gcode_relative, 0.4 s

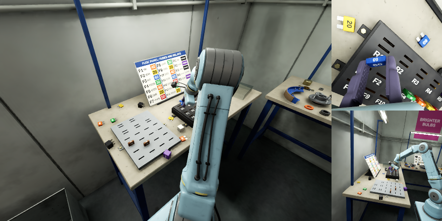R 475 -367 98, 42 7 -91, 75 -59 30, 28. Base. Head -38 38. Camera 8 131 561, 61 -49 -62, -62 -78 0

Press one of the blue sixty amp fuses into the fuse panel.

G91 G1 X-29.5 Y-56.3 Z2.0 A25.3 B-12.3 C-29.1 S0.0
